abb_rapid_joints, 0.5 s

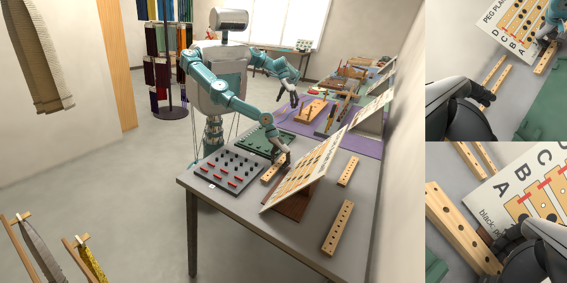R joints 75 0 -80 29 -133 42 -162, 700 -91 7, 7 -20 -98, 94 34 0, 27, tips 15 27 124, 24 69 125, 6 69 125. L joints 65 45 -53 131 44 -101 65, 459 180 191, 0 0 -100, -100 0 0, 96, tips 15 12 123, 21 -106 124, 4 -106 125. Torso joints 307. Base. Camera 1218 -803 595, -72 47 -50, 53 85 4
T_ROB_R: MoveAbsJ [75.3,-0.1,-79.6,29.2,-133.3,42.4,-161.6], vmax, fine, tool0;
T_ROB_R: g_MoveTo 26.9;
T_ROB_R: Set_thumb [15.3,27.3,123.9];
T_ROB_R: Set_index [24.0,69.1,125.3];
T_ROB_R: Set_middle [6.4,69.4,125.0];
T_ROB_L: MoveAbsJ [64.9,45.1,-52.8,131.1,44.1,-101.4,65.2], vmax, fine, tool0;
T_ROB_L: g_MoveTo 96.0;
T_ROB_L: Set_thumb [15.1,11.9,123.1];
T_ROB_L: Set_index [21.2,-105.6,124.3];
T_ROB_L: Set_middle [4.1,-106.2,125.3];
Set_torso [306.9];
Set_base [0.0,0.0,0.0];

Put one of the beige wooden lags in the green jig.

T_ROB_R: MoveAbsJ [78.8,5.5,-79.9,41.5,-133.4,50.2,-157.5], vmax, fine, tool0;
T_ROB_R: g_MoveTo 12.3;
T_ROB_R: Set_thumb [17.0,43.6,119.7];
T_ROB_R: Set_index [22.8,59.9,123.2];
T_ROB_R: Set_middle [6.0,62.9,123.3];
Set_base [-0.1,-0.2,0.0];
